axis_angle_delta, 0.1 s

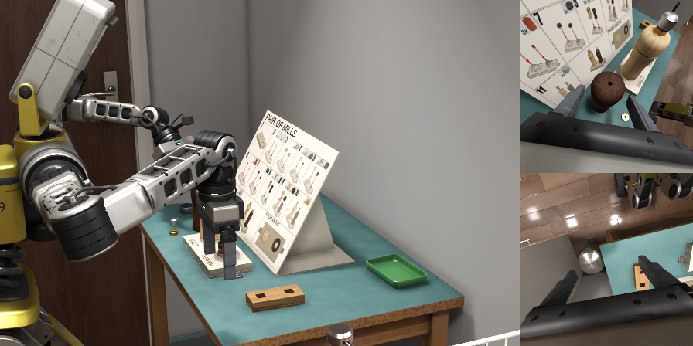R 301 -379 164, 0 0 -100, 0 100 0, 110. L 417 190 118, 33 -67 -67, -90 -44 0, 76. Base. Camera -79 -1690 773, 32 90 -31, 94 -34 -2

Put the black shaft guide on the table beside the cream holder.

right position: 0.0 0.0 0.0
left position: -1.3 2.4 3.7; rotation: 0.04 -0.08 1.00 0.5; gripper: 5.6
base: 0.0 0.0 0.0
